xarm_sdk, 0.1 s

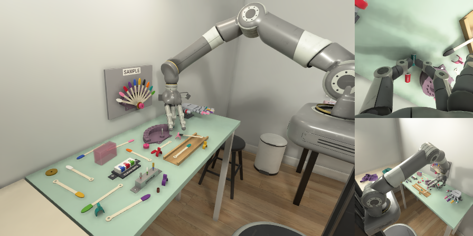R 691 110 25, -10 6 -99, -84 53 12, 3, tips 0 -15 176, 30 125 157, 0 12 178, -30 124 157. Camera 63 788 423, 61 -70 -37, -74 -67 6
arm.set_servo_cartesian([690.7, 109.8, 25.5, 173.4, -0.2, -122.6])
arm.set_gripper_position(18)
arm.move_thumb(0.0, -14.7, 175.6)
arm.move_index(30.3, 124.7, 156.9)
arm.move_middle(0.0, 11.7, 178.2)
arm.move_ring(-30.3, 124.4, 156.7)

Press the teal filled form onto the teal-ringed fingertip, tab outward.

arm.set_servo_cartesian([690.6, 109.9, 25.3, 173.3, -0.2, -122.6])
arm.set_gripper_position(0)
arm.move_thumb(0.0, -10.7, 175.6)
arm.move_index(30.3, 124.4, 156.5)
arm.move_middle(0.0, 6.7, 178.2)
arm.move_ring(-30.3, 124.5, 156.5)
